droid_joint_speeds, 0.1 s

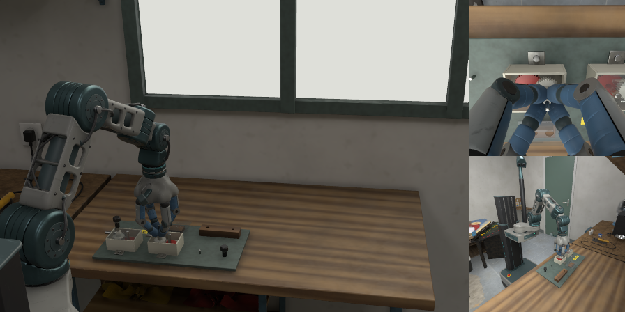R joints -26 42 31 98 -1 51 -59, 608 -41 70, 1 1 -100, 73 68 2, 5, tips 0 -12 157, 12 0 157, 0 12 157, -12 0 157. Torso joints 522. Camera -746 -505 853, 91 17 -38, 17 -98 -3

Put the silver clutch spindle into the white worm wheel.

[0.00, 0.00, 0.00, 0.00, 0.00, 0.00, 0.00, 0.93, 0.000, 0.000, 0.000, 0.000, 0.000, 0.000, 0.000, 0.000, 0.000, 0.000, 0.000, 0.000, 0.000]
